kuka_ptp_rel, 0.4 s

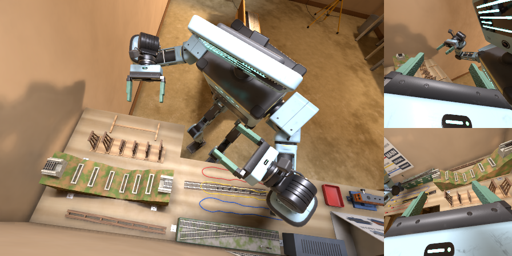R joints 82 44 -12 135 -104 82 29, 476 -167 276, 60 67 -43, 67 -72 -18, 110. L joints 87 40 -5 118 -60 71 -18, 421 163 392, 8 -99 -7, -99 -7 -8, 110. Torso joints 328. Base. Camera 694 195 837, -42 -25 -87, -72 68 15

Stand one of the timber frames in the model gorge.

R: PTP_REL {A1 5.26, A2 -1.90, A3 -16.62, A4 0.03, A5 -11.12, A6 -1.65, A7 6.52}
L: PTP_REL {A1 -0.15, A2 0.00, A3 0.02, A4 0.05, A5 -0.01, A6 -0.01, A7 -0.06}
